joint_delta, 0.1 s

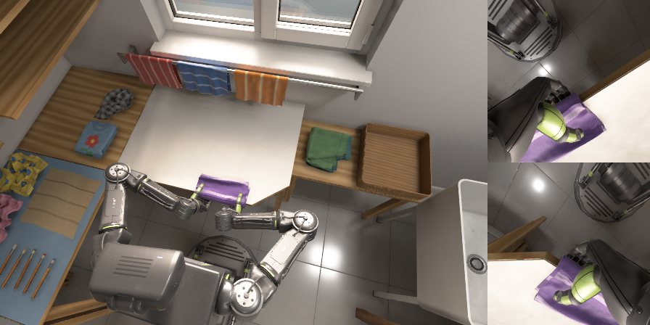R joints 70 30 -97 132 41 -95 -77, 382 -88 794, 89 0 -46, -46 1 -89, 68, tips 15 5 124, 21 88 126, 4 88 125, -13 89 122, -28 90 109. L joints 79 32 -105 133 45 -88 -73, 383 98 796, 88 -1 -47, 47 0 88, 68, tips 15 -5 124, 21 -88 125, 4 -88 126, -12 -89 121, -28 -90 109. Torso joints 330. Base. Camera 148 -242 1887, 36 16 -92, 25 -97 -7

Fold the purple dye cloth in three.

R505498506508509491504478t500512500i500490500m500488500r500488500l500488500 L505503505508502497503477t500488500i500512500m500512500r500512500l500511501 B500500500
